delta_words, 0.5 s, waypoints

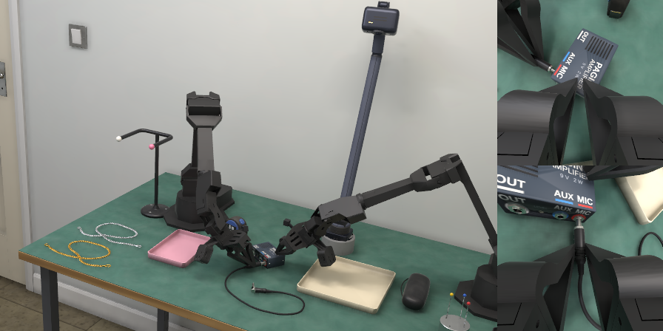R 65 883 1585, 64 77 -4, 46 -42 -78, 12. L 146 858 1619, -52 78 35, 55 0 83, 7. Camera 904, 2 35 94, 100 -7 0

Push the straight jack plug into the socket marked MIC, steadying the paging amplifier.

R right 9 away 5 tipaway 0 close 5 L away 1 tipaway 0
